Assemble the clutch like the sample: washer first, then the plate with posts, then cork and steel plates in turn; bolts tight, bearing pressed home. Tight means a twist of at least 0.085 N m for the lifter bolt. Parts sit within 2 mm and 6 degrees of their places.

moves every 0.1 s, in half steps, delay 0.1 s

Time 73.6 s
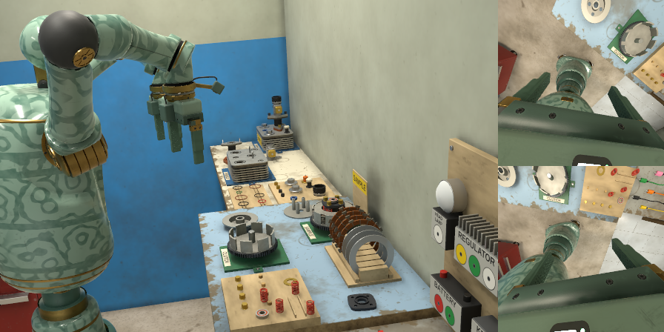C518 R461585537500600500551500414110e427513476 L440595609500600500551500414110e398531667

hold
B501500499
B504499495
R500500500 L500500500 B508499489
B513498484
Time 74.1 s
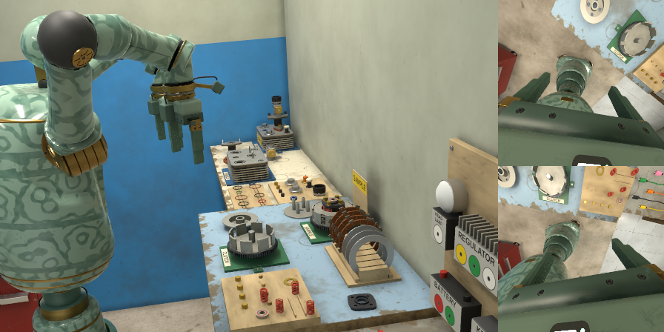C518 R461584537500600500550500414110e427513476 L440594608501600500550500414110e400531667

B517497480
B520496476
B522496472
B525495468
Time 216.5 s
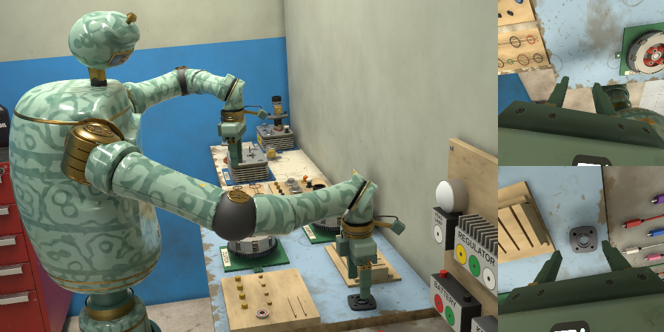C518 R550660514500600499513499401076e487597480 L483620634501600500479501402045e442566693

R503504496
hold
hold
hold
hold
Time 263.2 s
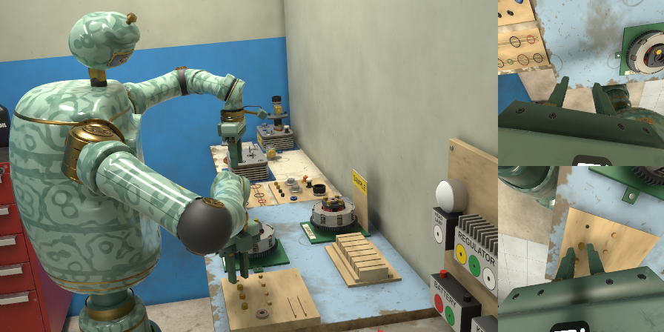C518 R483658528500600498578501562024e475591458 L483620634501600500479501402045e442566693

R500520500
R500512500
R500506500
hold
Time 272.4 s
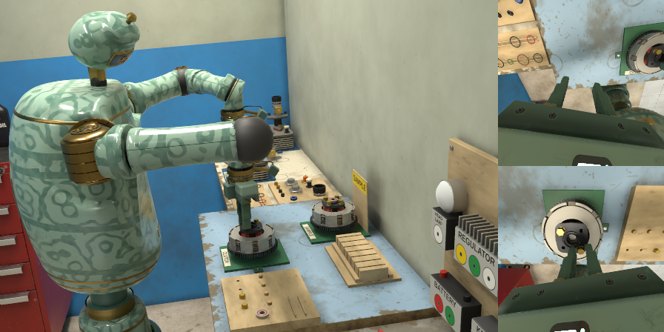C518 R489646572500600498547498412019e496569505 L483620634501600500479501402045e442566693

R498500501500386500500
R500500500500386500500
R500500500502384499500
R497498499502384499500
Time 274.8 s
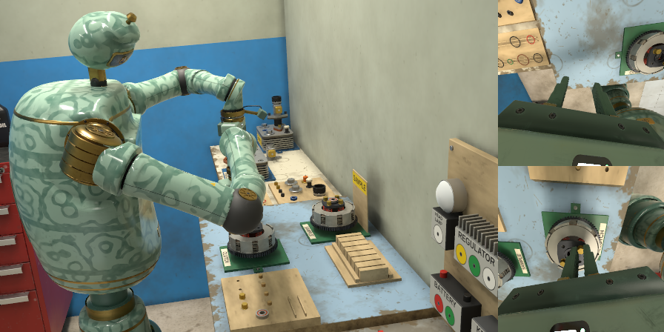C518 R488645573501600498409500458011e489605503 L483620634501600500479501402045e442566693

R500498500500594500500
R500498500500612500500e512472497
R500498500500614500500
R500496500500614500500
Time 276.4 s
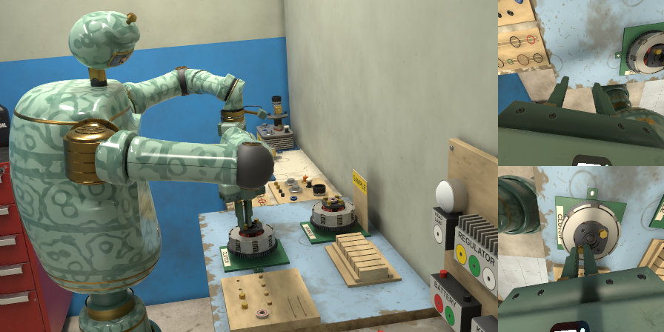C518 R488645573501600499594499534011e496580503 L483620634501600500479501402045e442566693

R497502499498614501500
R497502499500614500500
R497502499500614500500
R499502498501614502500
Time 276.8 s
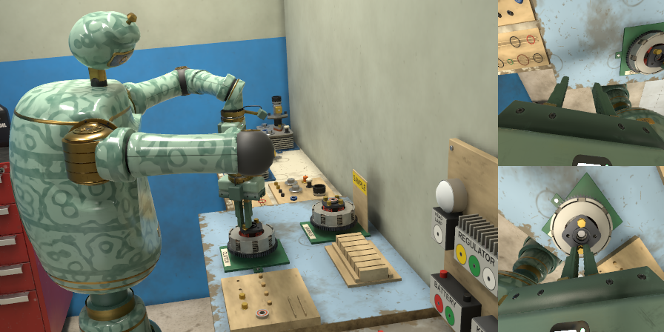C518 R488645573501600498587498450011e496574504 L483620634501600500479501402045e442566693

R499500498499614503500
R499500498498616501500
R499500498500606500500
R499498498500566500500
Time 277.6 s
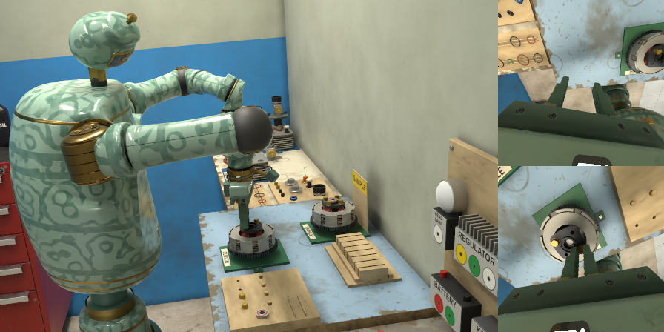C518 R489645573500600499488499401011e496564506 L483620634501600500479501402045e442566693

R499500498500486500508e501510497
R500500500499446498500
R498500501499406498500
R498500501500388500500
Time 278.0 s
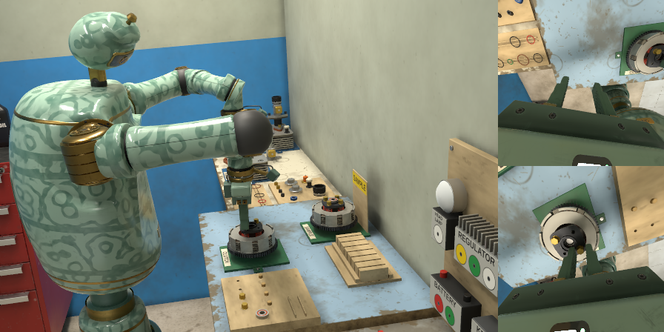C518 R489646572500600499497499400019e496566506 L483620634501600500479501402045e442566693

R498500501500384500500
R500500500500386500500e499538494
R498502501500386500500
R498502501500386500500
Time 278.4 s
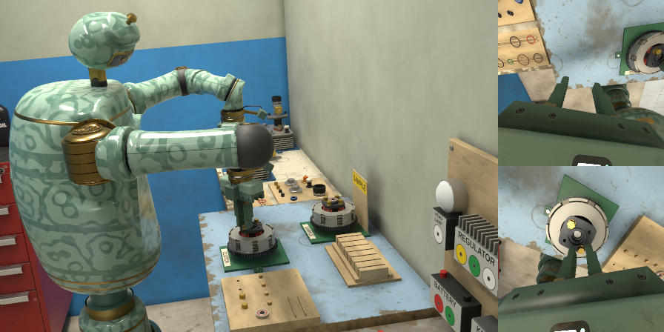C518 R488646573500600498580499439019e496573504 L483620634501600500479501402045e442566693

R500500500500386500500
R500498500500384500500
R500498500502384499500
R499498498502386499500e496532495
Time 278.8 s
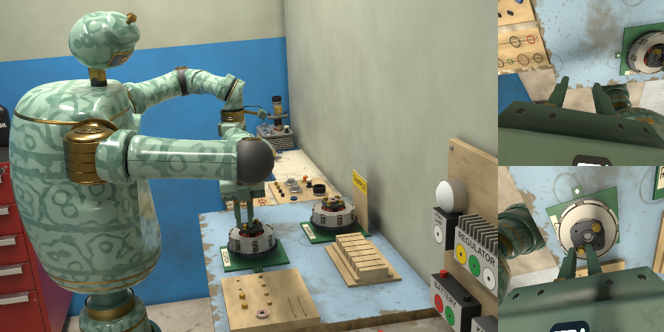C518 R488646573500600498598500522019e496579503 L483620634501600500479501402045e442566693

R499498498499386498500
R500498500499386498500
R500498500500386500500
R499498498500384500500e492534497
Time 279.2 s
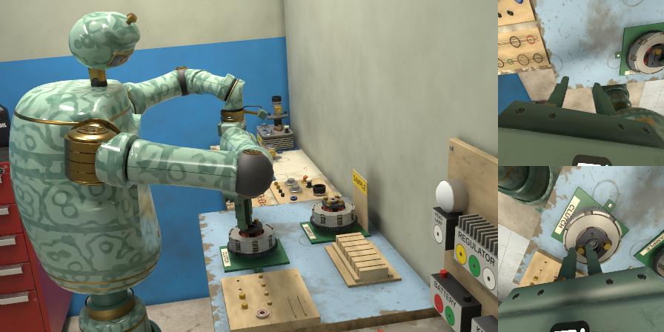C518 R488645573501600498546501589019e495585502 L483620634501600500479501402045e442566693

R499498498502384499500
R500500500502386499500
R500500500500386500500
R500498500500386500500
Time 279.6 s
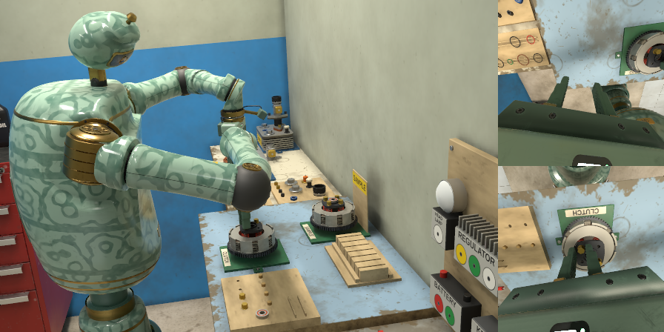C518 R488645573500600499471501596019e493592502 L483620634501600500479501402045e442566693

R500500500500384500500e488534503
R498500501500386500500
R498500501500388500500
R500502500502386499500e487534504
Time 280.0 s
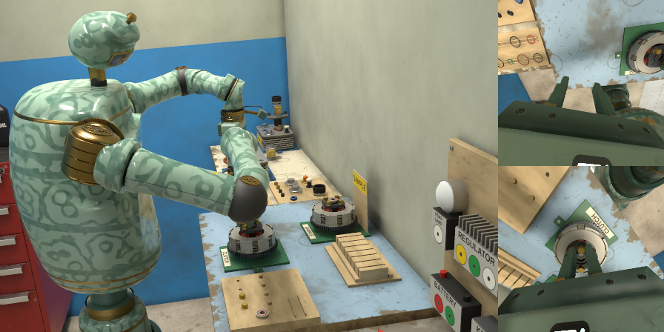C518 R488645573500600498404501529019e491599502 L483620634501600500479501402045e442566693

R500502500502394499500
R497500499500434500500
R497498499499478498488
R500500500499500498500
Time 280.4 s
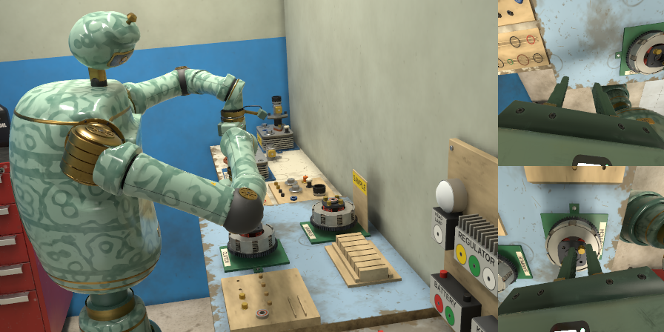C518 R488646573500600498409500460019e489604503 L483620634501600500479501402045e442566693

R500500500500514500500
R500498500500552500500
R500498500500592500500e509478496
R500498500500612500500
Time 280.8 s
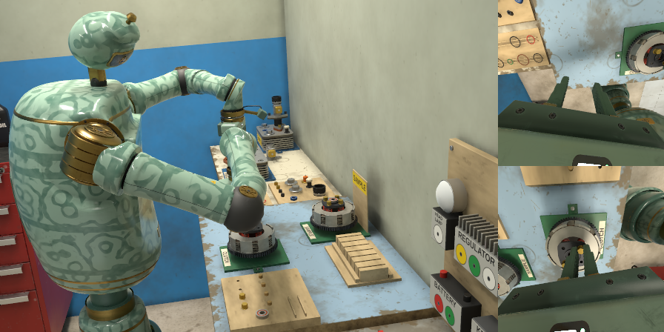C518 R488646573501600498403500475011e489603503 L483620634501600500479501402045e442566693

R500498500500616500500
R500498500500614500500
R499498498500614500500e510472497
R499498498500614500500
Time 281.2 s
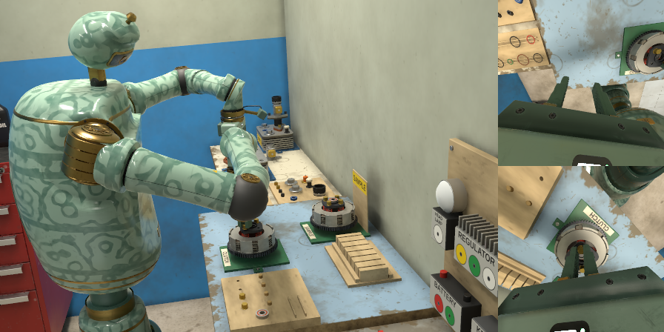C518 R488646573500600498418501557011e492596502 L483620634501600500479501402045e442566693

R499498498500614500500
R497498499500614500500
R497498499498614501500e506474504
R498500501498614501500
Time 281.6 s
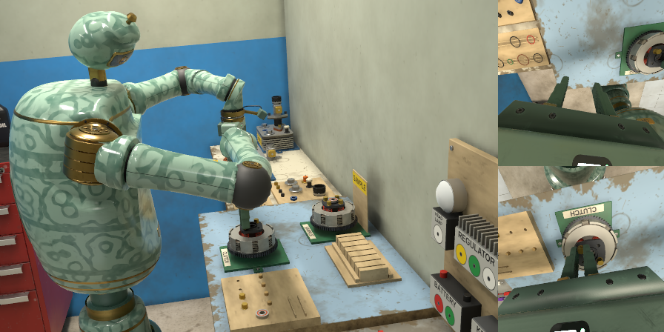C518 R488646573501600499491501600011e494590501 L483620634501600500479501402045e442566693

R498500501498614501500
R497500499500614500500
R497502499500614500500
R497502499498614501500
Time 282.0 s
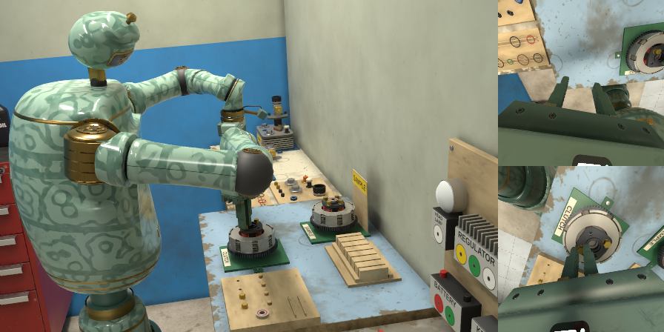C518 R488646573501600499562501578011e495583502 L483620634501600500479501402045e442566693

R497502499498616501500e504478507
R497502499500614500500
R497502499500614500500
R497502499501614502500
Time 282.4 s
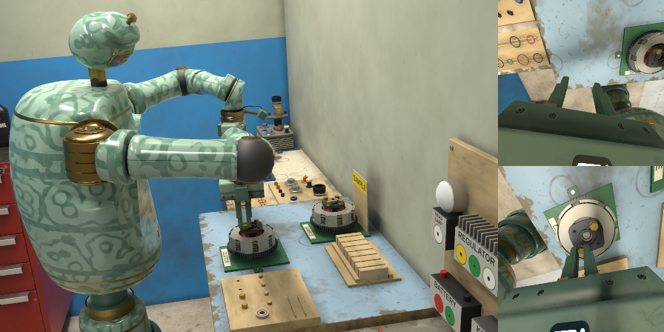C518 R488646573501600498600499502011e496577503 L483620634501600500479501402045e442566693

R497502499499614503500
R499502498498614501500
R499500498500614500500
R499500498500614500500e499476507
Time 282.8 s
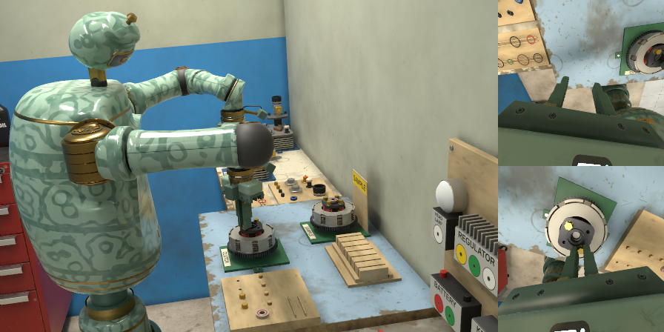C518 R489646573501600498557498418011e496570505 L483620634501600500479501402045e442566693

R499500498498606501500
R499498498498566501500
R499498498500522500500
hold
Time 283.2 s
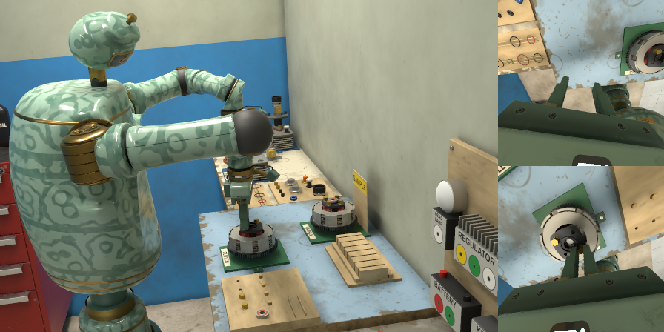C518 R489646573500600498490498401011e496565506 L483620634501600500479501402045e442566693

hold
R499498498499496498510
R499498498499486498508
R499500498500448500500
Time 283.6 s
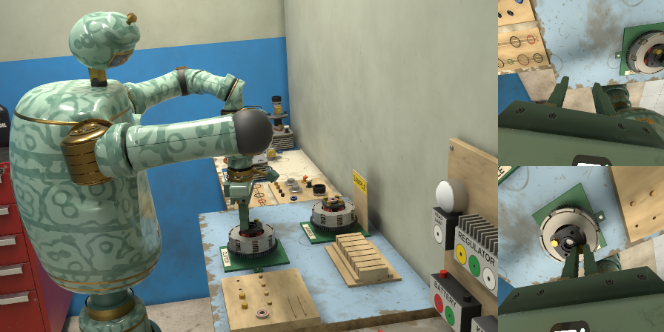C518 R489646572501600498489499401020e496565506 L483620634501600500479501402045e442566693

R498502501500408500500
R498502501500390500500
R498500501500386500500
R498500501500384500500e500536491
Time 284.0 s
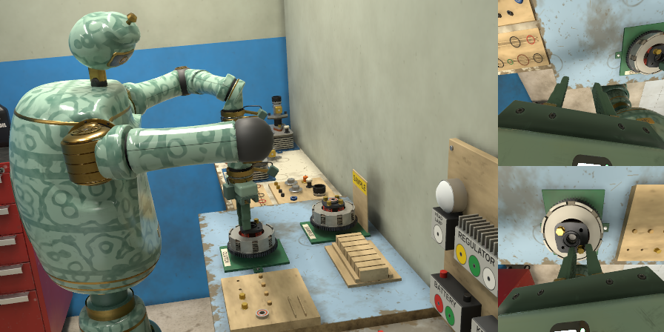C518 R488646572501600498536498407019e496569505 L483620634501600500479501402045e442566693

R500500500500384500500
R500500500500384500500
R498500501500386500500
R498500501500386500500
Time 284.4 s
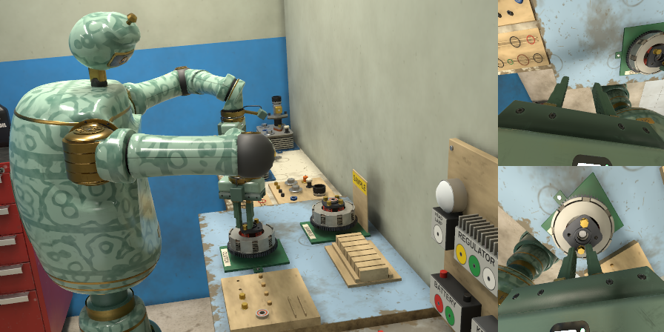C518 R488646573500600498598499479019e496576503 L483620634501600500479501402045e442566693

R500498500502386499500
R500498500502386499500e495532494
R499498498499386498500
R499498498499384498500
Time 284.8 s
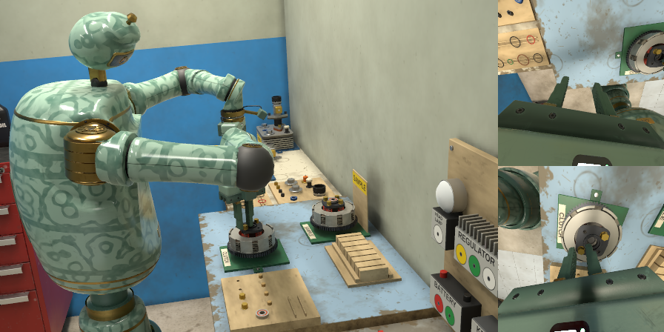C518 R488646573500600499585500552019e495583502 L483620634501600500479501402045e442566693

R500498500500386500500
R500498500500386500500e493534499
R500500500500386500500
R500500500500386500500
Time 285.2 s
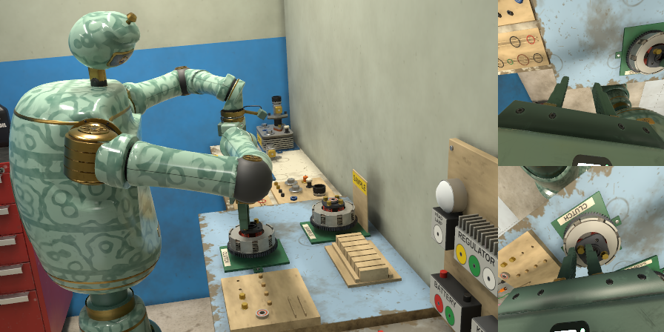C518 R488646573500600498504502600019e494589502 L483620634501600500479501402045e442566693

R500498500502384499500
R500498500502384499500
R499500498500384500500e489534501
R499500498500384500500
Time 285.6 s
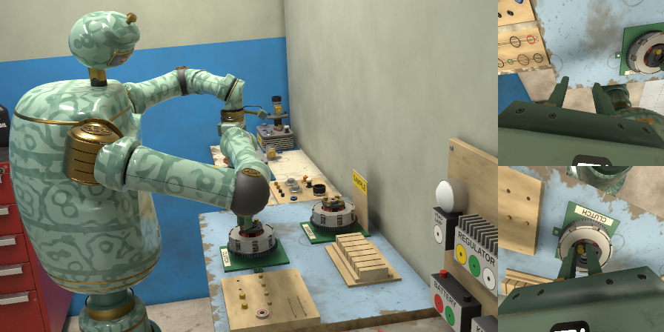C518 R488646573500600498434501575019e492595502 L483620634501600500479501402045e442566693

R500500500500386500500
R498500501500386500500e487532504
R498502501500394500500
R500502500500434500500
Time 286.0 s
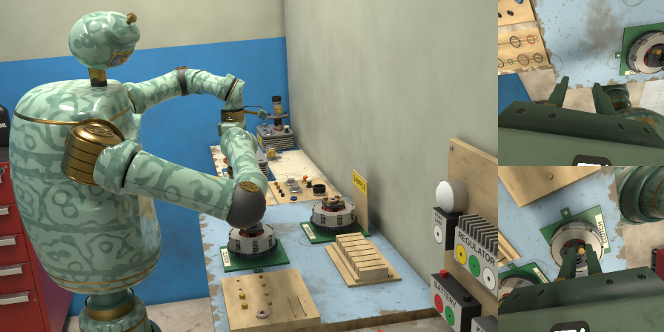C518 R488646573500600498400500498019e490602503 L483620634501600500479501402045e442566693

R500500500500478500488
R500498500500500500500
R497498499500514500500
R500498500499552498500
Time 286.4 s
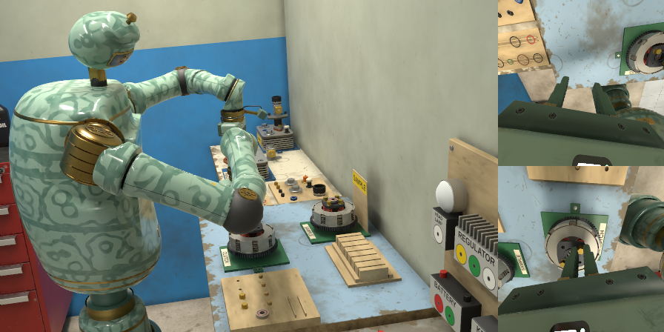C518 R488646573500600498409499459011e489604503 L483620634501600500479501402045e442566693

R500498500499592498500e511476495
R500498500500612500500
R500496500500614500500
R500496500500616500500
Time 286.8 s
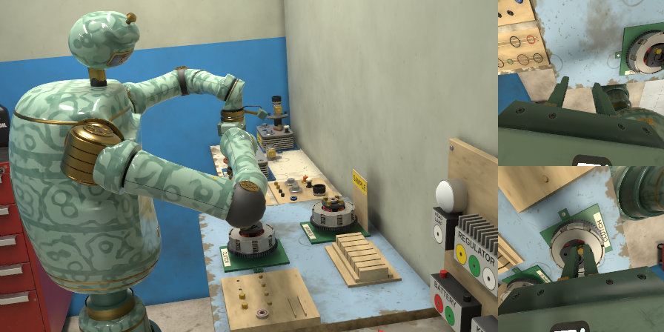C518 R488646573500600498401501516011e491600502 L483620634501600500479501402045e442566693

R500498500500614500500e510474497
R497498499499614498500
R497498499499614498500
R498498501500614500500
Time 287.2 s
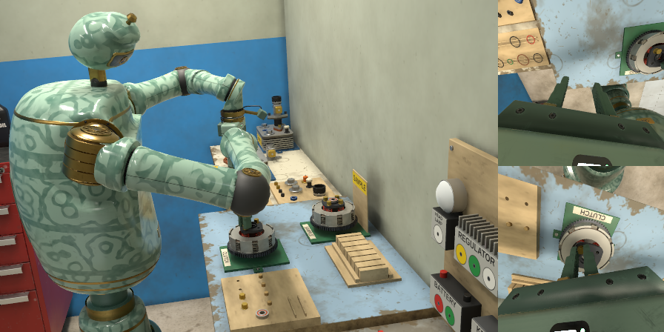C518 R488646573501600498450502586011e493593502 L483620634501600500479501402045e442566693

R498498501500616500500e505474502
R498500501500614500500
R498500501500614500500
R497500499500614500500
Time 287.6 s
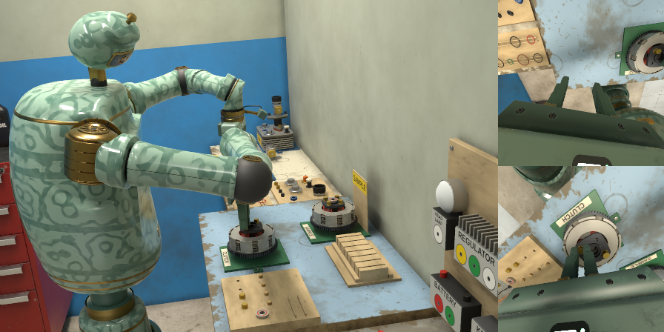C518 R488646573501600498534501594011e494587502 L483620634501600500479501402045e442566693

R497502499500614500500
R497502499500616500500
R497502499499616503500e503478505
R497502499499614503500
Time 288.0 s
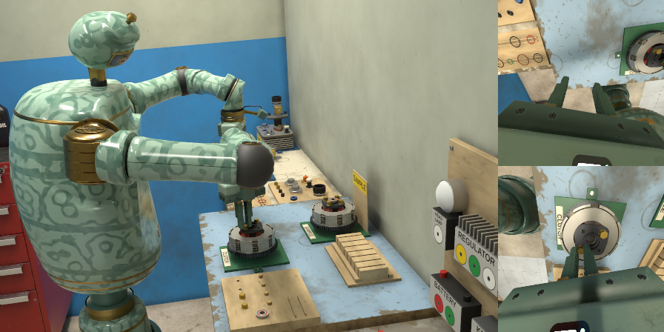C518 R488646573501600499590500544011e496580503 L483620634501600500479501402045e442566693

R497502499500614500500
R497502499500614500500
R497502499498614501500
R499500498498614501500e501476506
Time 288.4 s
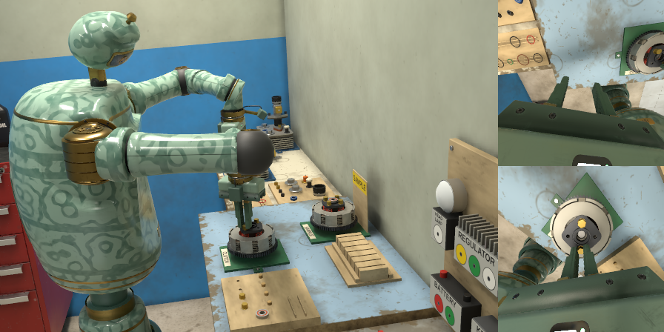C518 R489646573501600499587498450011e496574504 L483620634501600500479501402045e442566693

R499500498500616500500
R499500498500614500500
R499498498500606500500
R499498498500566500500
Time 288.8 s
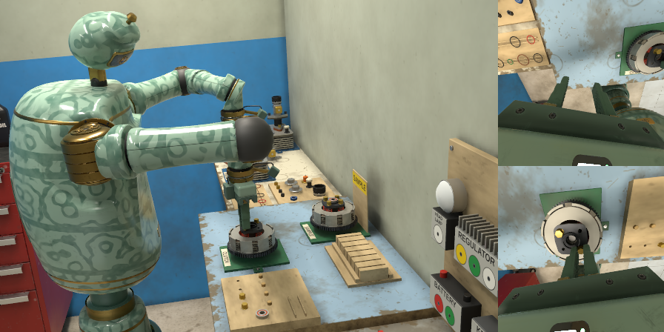C518 R489646573501600498518498402011e496568506 L483620634501600500479501402045e442566693

R499498498500524500500
hold
hold
R499498498500496500510
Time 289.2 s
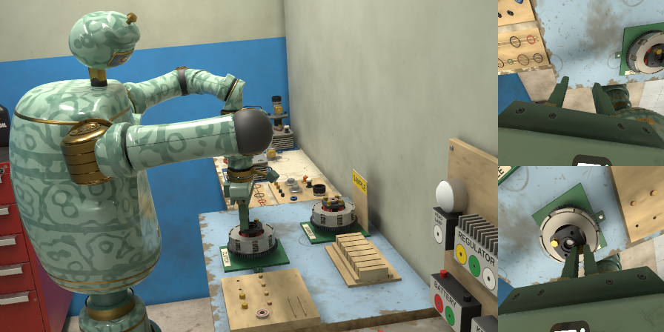C518 R489646573501600499488499401011e496565506 L483620634501600500479501402045e442566693

R500500500500486500508
R500500500500448500500
R498500501500408500500
R498500501500390500500
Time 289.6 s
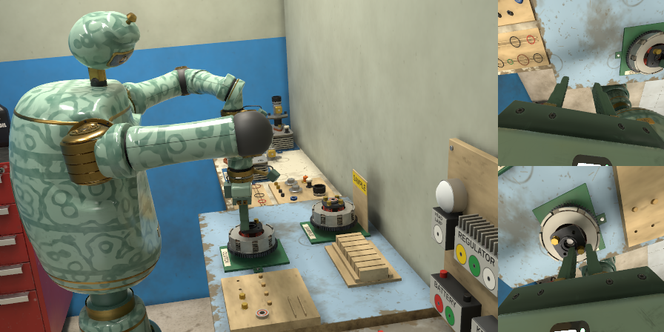C518 R489646572500600498506498400019e496566506 L483620634501600500479501402045e442566693

R498500501500386500500
R498500501500386500500e500536491
R498500501500384500500
R497500499502384499500
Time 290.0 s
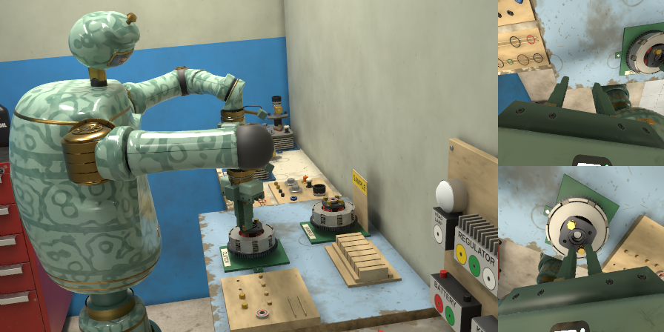C518 R488646573500600498579499439019e496573504 L483620634501600500479501402045e442566693

R499500498502386499500
R498500501500386500500
R498498501499386498500
R500498500499386498500e496532495
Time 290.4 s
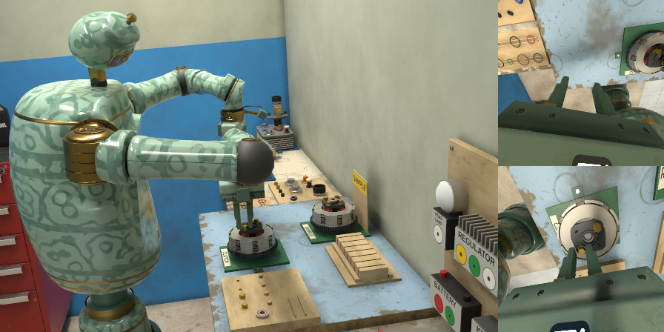C518 R488646573500600498598500522019e496580503 L483620634501600500479501402045e442566693

R500500500500386500500
R500500500500386500500
R500498500500384500500
R500498500500386500500
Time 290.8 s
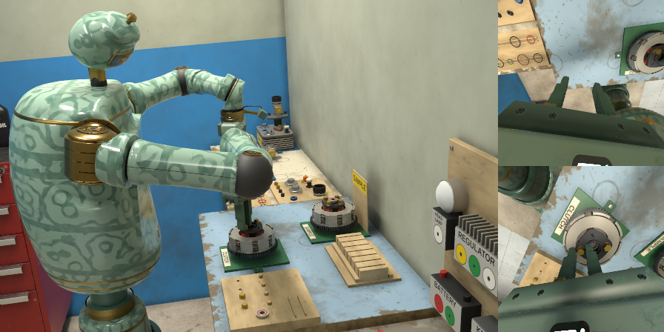C518 R488646573500600498546501589019e495586502 L483620634501600500479501402045e442566693

R499500498500388500500
R499498498502384499500e491534495
R500498500502386499500
R500500500500386500500
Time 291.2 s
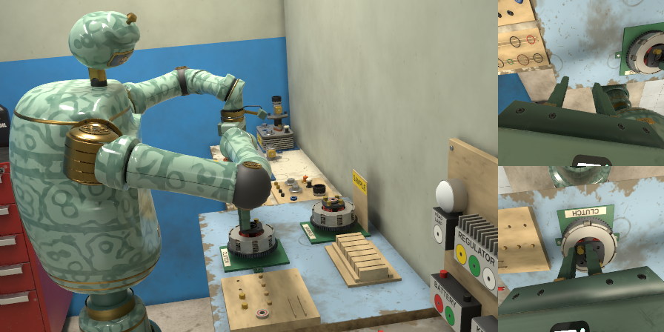C518 R488646573500600498472502596019e493592502 L483620634501600500479501402045e442566693

R500500500500386500500e490532503
R500500500500386500500
R500500500500384500500
R498500501502384499500
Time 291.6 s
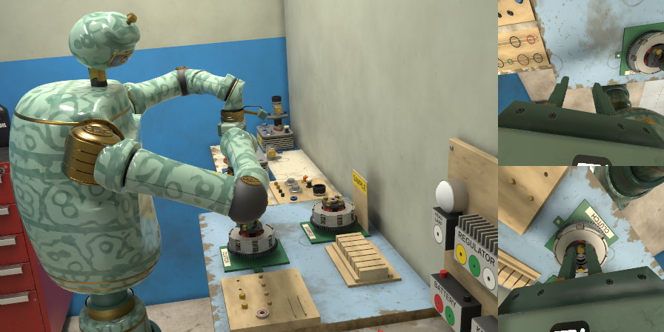C518 R488646573500600498405501530019e491599502 L483620634501600500479501402045e442566693

R497500499502394499500e484534503
R497500499500434500500
R498500501500478500481
hold
